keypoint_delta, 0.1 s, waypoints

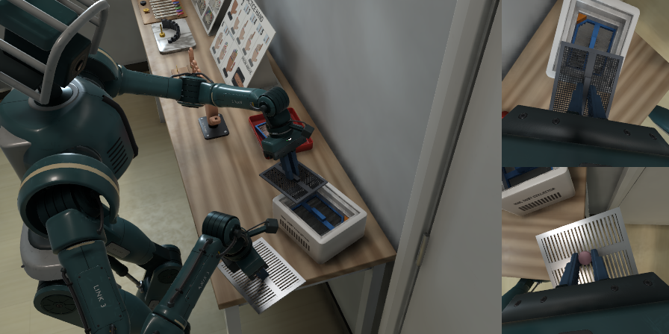R -26 971 696, 33 93 19, 52 -1 -85, 23. L 66 956 993, 21 94 -25, -76 0 -65, 11. Base. Camera 1095, -3 68 73, 100 5 0

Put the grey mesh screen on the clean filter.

R500500499511499483488499521 L546506449507500504493500489 B500500500
